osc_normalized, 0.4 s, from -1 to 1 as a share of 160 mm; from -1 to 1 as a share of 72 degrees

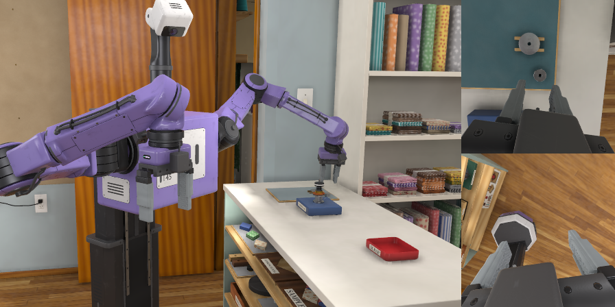R 415 -355 232, 0 0 -100, 0 -100 0, 94. L 232 708 82, -19 19 -96, 78 63 -3, 40. Base. Camera 1087 -1041 506, -59 79 -17, 80 61 1

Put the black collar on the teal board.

[0.000, 0.000, 0.000, 0.000, 0.000, 0.000, -1.00, 0.087, -0.296, 0.258, -0.115, -0.071, -0.352, 0.14, 0.000, 0.000, 0.000]
